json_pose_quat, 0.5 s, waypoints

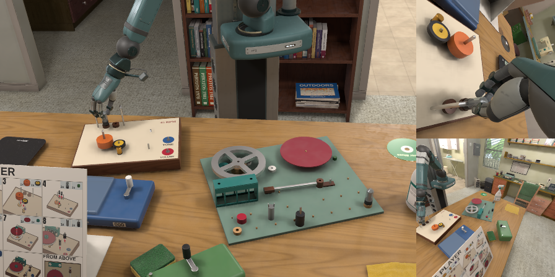R 258 -573 101, -21 -17 -96, 63 -78 0, 11, tips 16 33 125, 24 58 125, 6 60 125. Base. Camera 1677 -440 924, -81 12 -57, 19 98 -6
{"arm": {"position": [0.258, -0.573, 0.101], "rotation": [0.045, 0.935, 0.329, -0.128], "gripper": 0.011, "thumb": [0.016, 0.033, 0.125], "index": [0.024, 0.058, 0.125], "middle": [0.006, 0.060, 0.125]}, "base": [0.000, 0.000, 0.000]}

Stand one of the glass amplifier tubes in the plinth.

{"arm": {"rotation": [0.045, 0.935, 0.329, -0.127], "gripper": 0.020, "thumb": [0.015, 0.028, 0.125], "index": [0.024, 0.062, 0.125], "middle": [0.006, 0.064, 0.126]}, "base": [0.000, 0.000, 0.001]}
